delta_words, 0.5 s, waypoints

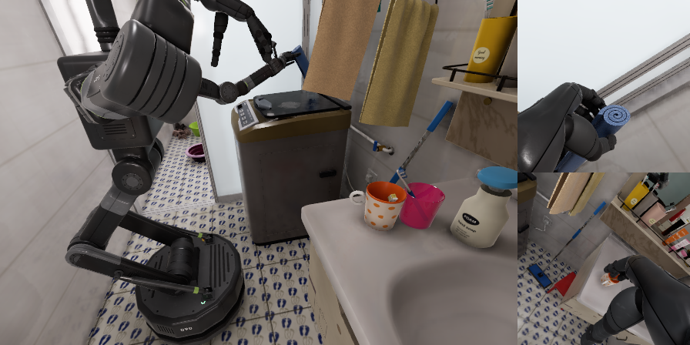R -46 54 591, 0 100 0, 99 0 16, 96, tips 15 -12 123, 21 106 124, 4 106 125, -13 107 122, -28 104 102. L 201 133 1459, 93 -12 35, 36 1 -93, 36, tips 14 -24 123, 21 -76 125, 4 -74 124, -12 -71 121, -28 -75 110. Camera 1251, -4 52 85, 100 8 0

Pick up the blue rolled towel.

R right 0 tipaway 0 L left 10 down 29 near 4 tipnear 1 tipleft 2 close 15t503467488i499522494m501511497r500502499l500499500
